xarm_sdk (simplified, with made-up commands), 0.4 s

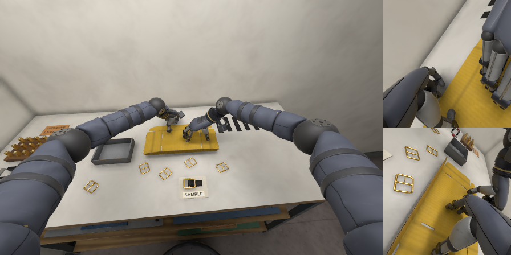R 597 -29 14, 2 0 -100, 0 100 0, 92, tips 14 -4 125, 22 97 127, 4 108 124, -13 102 122, -28 101 104. L 688 97 5, -7 2 -100, -93 36 7, 34, tips 16 -13 109, 15 -80 110, 7 -43 75, -10 -40 66, -22 -39 60. Base. Head 0 46. Camera 123 0 582, 70 0 -72, 0 -100 0
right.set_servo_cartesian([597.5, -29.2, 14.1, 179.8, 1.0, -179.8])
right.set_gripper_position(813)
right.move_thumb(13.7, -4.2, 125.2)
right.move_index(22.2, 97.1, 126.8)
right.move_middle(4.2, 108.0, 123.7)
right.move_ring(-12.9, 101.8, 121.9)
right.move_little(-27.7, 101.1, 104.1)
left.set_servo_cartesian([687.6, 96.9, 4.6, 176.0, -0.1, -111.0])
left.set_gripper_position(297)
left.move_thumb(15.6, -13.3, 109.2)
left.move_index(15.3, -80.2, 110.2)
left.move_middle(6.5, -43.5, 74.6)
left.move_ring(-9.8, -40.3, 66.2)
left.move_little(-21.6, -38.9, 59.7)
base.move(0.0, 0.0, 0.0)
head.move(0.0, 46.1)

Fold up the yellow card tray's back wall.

right.set_servo_cartesian([597.5, -36.0, -14.7, 181.8, 0.0, -180.0])
right.set_gripper_position(681)
right.move_thumb(15.9, 16.9, 127.6)
right.move_index(20.3, 90.1, 128.1)
right.move_middle(3.8, 99.6, 126.1)
right.move_ring(-12.8, 102.0, 121.8)
right.move_little(-27.5, 100.5, 104.4)
left.set_servo_cartesian([682.0, 95.8, -4.7, 175.8, -0.2, -110.9])
left.set_gripper_position(300)
left.move_thumb(15.5, -13.2, 109.2)
left.move_index(15.4, -80.5, 110.0)
left.move_ring(-9.8, -40.4, 66.7)
left.move_little(-21.4, -38.9, 59.8)
